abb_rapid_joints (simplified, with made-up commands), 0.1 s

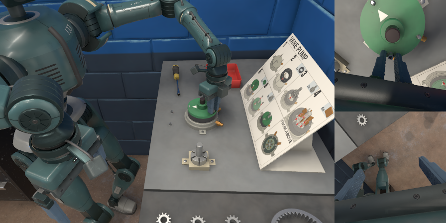R joints -25 128 31 116 -59 76 -139, 385 -287 245, 0 0 -100, 0 -100 0, 110. L joints 99 36 -114 83 101 -72 12, 529 208 81, 0 -1 -100, 53 85 -1, 17. Torso joints 427. Base. Camera 639 -440 636, -31 69 -66, 93 37 -6
T_ROB_R: MoveAbsJ [-25.4,128.4,31.2,115.9,-58.6,75.9,-139.3], v10, fine, tool0;
T_ROB_R: g_MoveTo 110.0;
T_ROB_L: MoveAbsJ [99.4,36.0,-114.4,83.4,100.6,-71.7,12.3], v10, fine, tool0;
T_ROB_L: g_MoveTo 17.3;
Set_torso [426.9];
Set_base [0.0,0.0,0.0];

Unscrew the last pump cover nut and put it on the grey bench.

T_ROB_R: MoveAbsJ [-25.5,128.3,31.1,116.0,-58.8,75.7,-139.2], v10, fine, tool0;
T_ROB_L: MoveAbsJ [98.1,36.3,-112.5,83.6,98.8,-72.7,-15.5], v80, fine, tool0;
Set_torso [428.3];
